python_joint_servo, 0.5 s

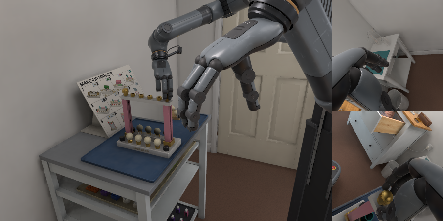R joints -17 79 -4 116 108 -60 -72, 383 -358 1035, 0 0 -100, 18 98 0, 31, tips 16 23 123, 26 71 124, 6 71 125, -13 40 67. L joints 5 1 -12 140 -7 -109 10, 453 204 1198, 0 0 -100, -100 0 0, 96, tips 17 13 122, 29 -106 123, 6 -107 125, -18 -107 121. Torso joints 867. Camera 627 521 1346, -24 -89 -38, -96 28 -4
right.servo_j([-0.296, 1.379, -0.062, 2.017, 1.882, -1.055, -1.252])
right.gripper.move(0.031)
right.move_thumb(0.016, 0.023, 0.123)
right.move_index(0.026, 0.071, 0.124)
right.move_middle(0.006, 0.071, 0.125)
right.move_ring(-0.013, 0.040, 0.067)
left.servo_j([0.095, 0.009, -0.209, 2.441, -0.125, -1.895, 0.167])
left.gripper.move(0.096)
left.move_thumb(0.017, 0.013, 0.122)
left.move_index(0.029, -0.106, 0.123)
left.move_middle(0.006, -0.107, 0.125)
left.move_ring(-0.018, -0.107, 0.121)
torso.move(0.867)

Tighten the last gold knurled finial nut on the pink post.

right.servo_j([-0.300, 1.374, -0.069, 2.019, 1.873, -1.047, -1.253])
right.gripper.move(0.023)
right.move_thumb(0.017, 0.027, 0.123)
right.move_index(0.026, 0.066, 0.124)
right.move_middle(0.006, 0.065, 0.125)
left.servo_j([0.094, 0.009, -0.209, 2.443, -0.124, -1.895, 0.166])
